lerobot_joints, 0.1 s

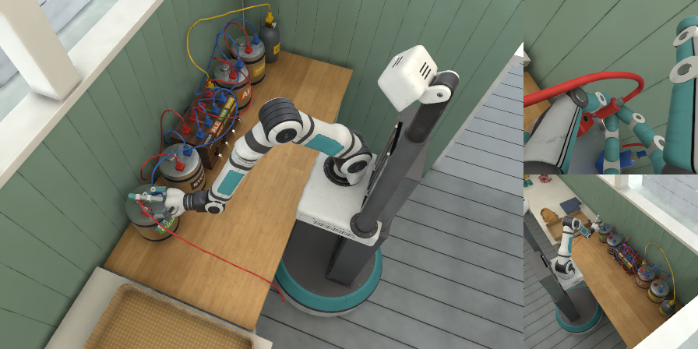R joints -39 39 114 21 -58 85, 658 386 247, 92 36 -12, 36 -93 -6, 13, tips 0 -14 146, 103 -33 138, 7 13 145, -7 13 146, -112 -36 129. Torso joints 667. Base. Camera 62 758 1395, 20 -47 -86, -92 -38 0
{"j1.pos": -38.9, "j2.pos": 39.0, "j3.pos": 114.4, "j4.pos": 20.6, "j5.pos": -58.0, "j6.pos": 84.6, "grip.pos": 8, "thumb_x.pos": 0.0, "thumb_y.pos": -14.0, "thumb_z.pos": 145.6, "index_x.pos": 102.8, "index_y.pos": -32.8, "index_z.pos": 137.8, "middle_x.pos": 7.0, "middle_y.pos": 12.7, "middle_z.pos": 145.0, "ring_x.pos": -7.0, "ring_y.pos": 12.9, "ring_z.pos": 145.5, "little_x.pos": -111.7, "little_y.pos": -36.2, "little_z.pos": 129.2, "t1.pos": 666.8, "forward.pos": 0.0, "left.pos": 0.0, "turn_left.pos": 0.0}

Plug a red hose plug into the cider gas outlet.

{"j1.pos": -39.0, "j2.pos": 40.1, "j3.pos": 114.0, "j4.pos": 20.4, "j5.pos": -58.6, "j6.pos": 84.9, "grip.pos": 12, "thumb_x.pos": 0.0, "thumb_y.pos": 20.0, "thumb_z.pos": 117.6, "index_x.pos": 102.5, "index_y.pos": -32.6, "index_z.pos": 138.0, "middle_x.pos": -8.7, "middle_y.pos": -13.3, "middle_z.pos": 122.8, "ring_x.pos": 8.1, "ring_y.pos": -15.1, "ring_z.pos": 122.5, "little_x.pos": -111.8, "little_y.pos": -36.3, "little_z.pos": 129.1, "t1.pos": 666.8, "forward.pos": 0.0, "left.pos": 0.1, "turn_left.pos": 0.0}
